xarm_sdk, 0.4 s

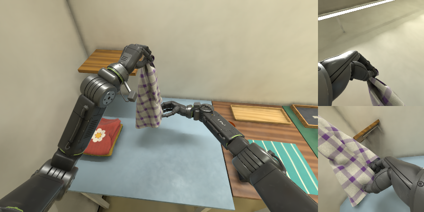R 583 36 201, -47 87 -14, 88 48 0, 35, tips 13 15 105, 18 63 106, 3 61 106, -10 63 102, -23 62 92. L 576 80 476, 78 -46 -42, -36 21 -91, 0, tips 11 -37 103, 18 -33 102, 5 -45 107, -8 -36 47, -18 -35 42. Base. Camera 135 8 706, 69 6 -72, 9 -100 0
right.set_servo_cartesian([583.1, 35.5, 201.5, -179.1, -81.9, 117.6])
right.set_gripper_position(365)
right.move_thumb(13.0, 14.9, 104.8)
right.move_index(17.6, 63.0, 105.7)
right.move_middle(3.0, 61.3, 105.7)
right.move_ring(-10.3, 62.5, 102.1)
right.move_little(-22.9, 62.3, 91.5)
left.set_servo_cartesian([575.9, 79.5, 475.9, -114.9, -0.1, -120.5])
left.set_gripper_position(0)
left.move_thumb(11.2, -37.1, 103.3)
left.move_index(18.1, -33.4, 102.1)
left.move_middle(5.3, -44.6, 107.4)
left.move_ring(-8.0, -35.7, 46.9)
left.move_little(-18.3, -35.2, 42.5)
base.move(0.0, 0.0, 0.0)

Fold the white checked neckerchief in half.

right.set_servo_cartesian([583.0, 35.7, 201.5, -179.1, -81.9, 117.7])
right.set_gripper_position(196)
right.move_thumb(12.6, 22.4, 104.9)
right.move_index(17.6, 52.3, 105.8)
right.move_middle(3.0, 51.7, 105.7)
right.move_ring(-10.3, 54.6, 102.1)
right.move_little(-23.0, 54.6, 91.5)
left.set_servo_cartesian([575.8, 79.6, 476.1, -114.9, -0.1, -120.5])
left.move_thumb(18.2, -72.0, 79.3)
left.move_index(11.9, -20.9, 93.9)
left.move_middle(2.3, -20.5, 90.9)
left.move_ring(-8.1, -35.1, 47.5)
left.move_little(-17.7, -34.4, 43.1)
base.move(0.1, 0.1, 0.0)
